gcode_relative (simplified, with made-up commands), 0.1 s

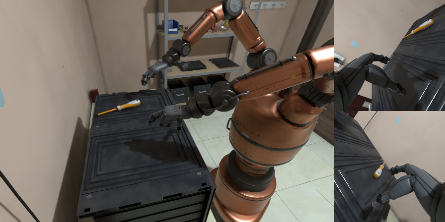R 638 -139 395, 32 10 -94, 91 26 33, 81, tips 13 -11 103, 20 89 104, 5 90 105, -8 34 56. L 658 166 390, 32 -13 -94, -88 32 -35, 81, tips 13 11 103, 20 -89 104, 5 -89 105, -9 -33 55. Camera 776 612 788, -21 -78 -59, -97 26 1

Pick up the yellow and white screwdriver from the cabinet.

T1 G91 G1 X10.0 Y10.0 Z-4.2 A0.1 B-1.4 C1.0 S80.6
T2 G91 G1 X7.1 Y-0.3 Z-5.3 A-0.2 B-0.9 C-0.7 S80.6
